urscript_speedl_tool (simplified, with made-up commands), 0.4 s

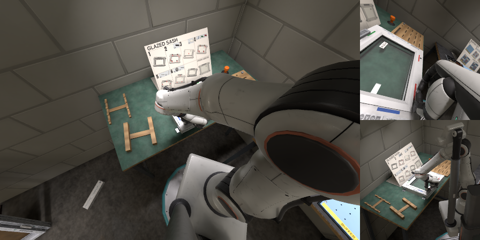R 76 648 345, 0 100 0, 97 0 24, 0, tips 24 49 155, 26 79 157, 9 62 91, -14 60 82, -31 58 74. Base. Camera 698, 0 87 49, 100 0 0

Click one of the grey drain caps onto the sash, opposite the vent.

speedl(in_tool([0.000, 0.000, -0.002, 0.00, 0.00, 0.00]), a=5)
rq_move(240)
set_thumb([0.000, -0.020, 0.000])
set_index([-0.003, 0.024, 0.000])
set_middle([0.000, -0.002, 0.011])
set_ring([0.000, -0.004, 0.010])
set_little([0.000, -0.004, 0.007])
set_base([0.000, 0.000, 0.000])
